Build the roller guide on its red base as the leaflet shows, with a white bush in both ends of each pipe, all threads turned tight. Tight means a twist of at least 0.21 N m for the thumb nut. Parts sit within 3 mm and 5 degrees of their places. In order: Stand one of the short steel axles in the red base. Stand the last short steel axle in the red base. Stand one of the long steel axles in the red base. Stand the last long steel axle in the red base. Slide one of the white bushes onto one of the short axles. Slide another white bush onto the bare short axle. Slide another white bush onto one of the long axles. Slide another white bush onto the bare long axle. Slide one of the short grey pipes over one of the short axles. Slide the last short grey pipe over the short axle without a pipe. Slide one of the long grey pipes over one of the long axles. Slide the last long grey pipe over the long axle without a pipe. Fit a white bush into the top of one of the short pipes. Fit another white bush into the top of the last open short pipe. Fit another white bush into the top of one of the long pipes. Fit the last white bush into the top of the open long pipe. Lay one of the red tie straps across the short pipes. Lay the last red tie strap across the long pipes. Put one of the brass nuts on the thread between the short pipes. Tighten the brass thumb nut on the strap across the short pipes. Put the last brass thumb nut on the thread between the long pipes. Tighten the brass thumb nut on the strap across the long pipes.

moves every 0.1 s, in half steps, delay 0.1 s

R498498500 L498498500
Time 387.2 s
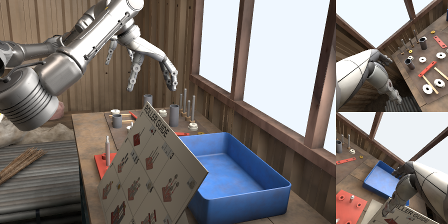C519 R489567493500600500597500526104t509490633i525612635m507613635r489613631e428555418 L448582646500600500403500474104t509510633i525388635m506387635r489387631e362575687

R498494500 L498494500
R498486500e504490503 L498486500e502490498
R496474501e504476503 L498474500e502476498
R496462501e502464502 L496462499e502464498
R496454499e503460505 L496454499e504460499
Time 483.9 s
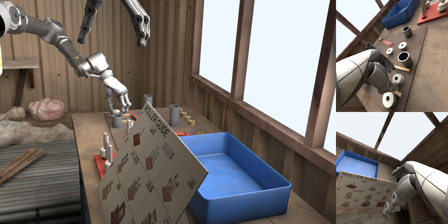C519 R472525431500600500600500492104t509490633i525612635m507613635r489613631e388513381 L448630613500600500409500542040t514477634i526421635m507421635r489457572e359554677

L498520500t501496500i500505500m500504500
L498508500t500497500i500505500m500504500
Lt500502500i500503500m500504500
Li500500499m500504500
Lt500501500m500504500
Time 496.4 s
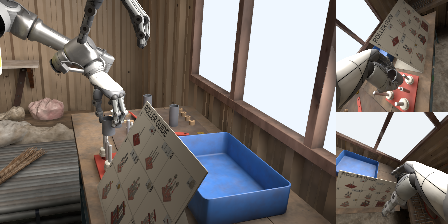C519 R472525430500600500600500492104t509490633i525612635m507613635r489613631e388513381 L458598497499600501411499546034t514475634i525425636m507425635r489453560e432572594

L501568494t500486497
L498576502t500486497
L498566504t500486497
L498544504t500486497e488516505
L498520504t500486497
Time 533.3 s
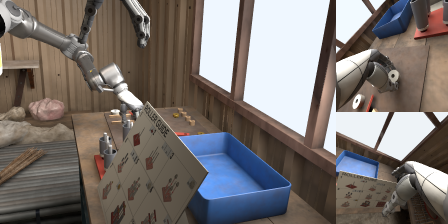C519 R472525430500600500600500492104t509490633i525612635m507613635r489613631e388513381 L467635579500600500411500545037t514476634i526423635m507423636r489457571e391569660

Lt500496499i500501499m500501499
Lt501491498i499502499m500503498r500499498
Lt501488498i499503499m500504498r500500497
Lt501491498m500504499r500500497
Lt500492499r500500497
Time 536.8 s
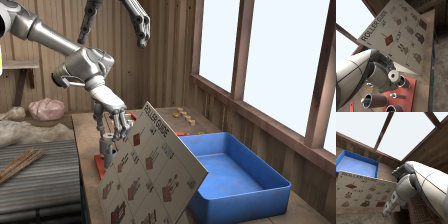C519 R472525430500600500600500492104t509490633i525612635m507613635r489613631e388513381 L459607493500600500411500547034t514474634i526425635m507424635r489453560e432573593

Lt500489498
Lt500489498
Lt500489498
Lt500489498
L498498504t500489498
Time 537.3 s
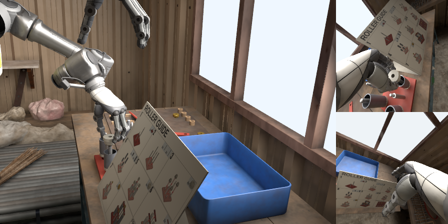C519 R472525430500600500600500492104t509490633i525612635m507613635r489613631e388513381 L459607493500600500411500546034t514474634i526425635m507424635r489453560e431574593

Lt500489498
Lt500489498
Lt500489498
Lt500489498
Lt500489498
L498502502502500500500t500489498
L496506504t500489498
L496510504502498498500t500489498
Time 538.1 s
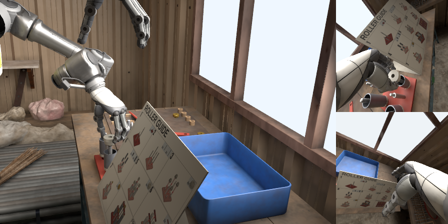C519 R472525430500600500600500492104t509490633i525612635m507613635r489613631e388513381 L459608493500600501411500547034t514474634i526425635m507424635r489453560e431574593

L498510502t500489498
L498508502500500500500t500489498
L498508502t500489498
L498510502t500489498
L498510502t500489498
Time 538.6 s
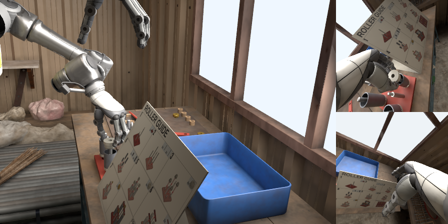C519 R472525430500600500600500492104t509490633i525612635m507613635r489613631e388513381 L459611494500600501411500546034t514474634i526425635m507424635r489453560e430575593

L498510502t500489498
L496508502t500489497
L496508502t500489497
L498510502t500489498
L498510502t500490498
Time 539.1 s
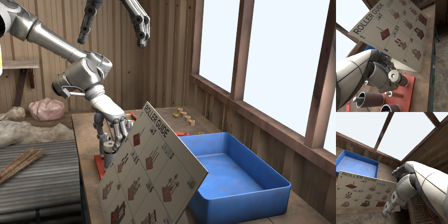C519 R472525430500600500600500492104t509490633i525612635m507613635r489613631e388513381 L459614494500600501411500546034t514474634i526425635m507424635r489453560e429577593

L498508500t500490498
L498508500t500489498e502498500
L498510502t500489498
L498508502t500489498
L498508502t500492498i499504499m500504498
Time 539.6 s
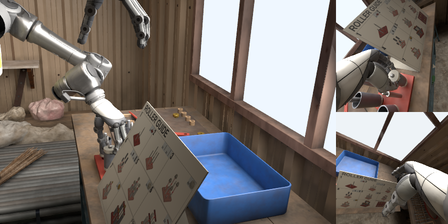C519 R472525430500600500600500492104t509490633i525612635m507613635r489613631e388513381 L459617493500600501411500546034t514474634i526425635m507424635r489453560e429578593

Lt500497500i500501500m500501500
Lt500501500i500499500m500499500
hold
Lt500501500i500499500m500499500
Li500499500m500499500
Lt500503500i500497500m500497500
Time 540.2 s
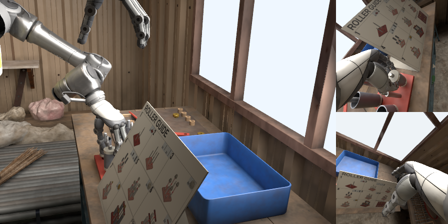C519 R472525430500600500600500492104t509490633i525612635m507613635r489613631e388513381 L459618493500600501411500546037t514476634i526423635m507423636r489453560e429578593

Lt499506500i500494500m500493500r500501503
Li500494500m500494500r500501506
Lr500501506
Lr500501506
L498494502r500502505
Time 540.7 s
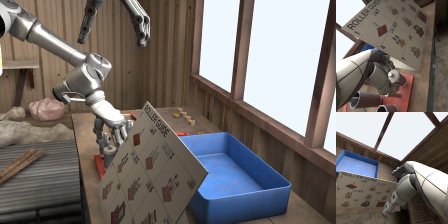C519 R472525430500600500600500492104t509490633i525612635m507613635r489613631e388513381 L459618493500600501411500546050t513482634i526416635m507416636r489454566e429578593

L498480502r500502504
L498462504
L497440514
L499426530
L501430558e512462549
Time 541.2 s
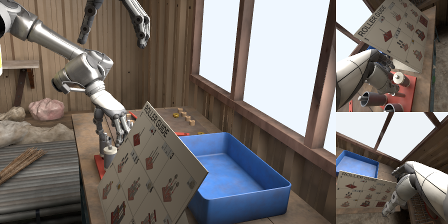C519 R472525430500600500600500492104t509490633i525612635m507613635r489613631e388513381 L459608495501600501411500546050t513483634i526416635m507416636r489457571e430575594

L503444586e502466576
L505464604e490476593
L507480610e476486602
L511494611e467488603
L513504611500498500500e458488602
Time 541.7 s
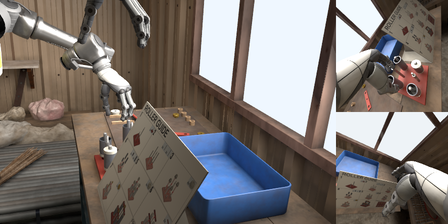C519 R472525430500600500600500492104t509490633i525612635m507613635r489613631e388513381 L461598520501600501411500546050t513483634i526416635m507416636r489457571e429568615

L515510611e452486598
L517512611
L521516609
L523520606
L525522606
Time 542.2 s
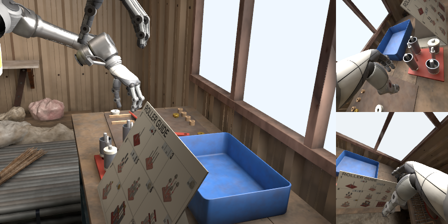C519 R472525430500600500600500492104t509490633i525612635m507613635r489613631e388513381 L467601549501600501411500545050t513483634i526416635m507416636r489457571e415565642

L527524604500498502500
L529530602
L530534600e452476548
L532542598e457480540
L532550592e464494527
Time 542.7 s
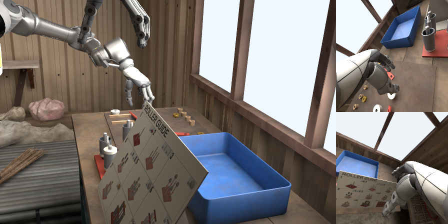C519 R472525430500600500600500492104t509490633i525612635m507613635r489613631e388513381 L475610577500600501411499545050t513483634i526416635m507416636r489457571e400558659

L529560578e475506514
L525564560498498498500e482514505
L513558535e490524497
L503542514
L498520502
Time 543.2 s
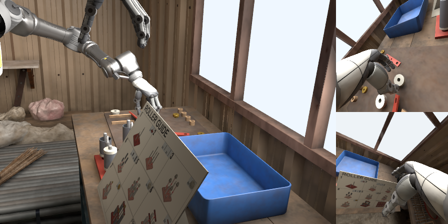C519 R472525431500600500600500492104t509490633i525612635m507613635r489613631e388513381 L481625593500600499410500544050t513483634i526416635m507416636r489457571e393560663

L498504500
hold
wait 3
L498498498
L498498496
hold
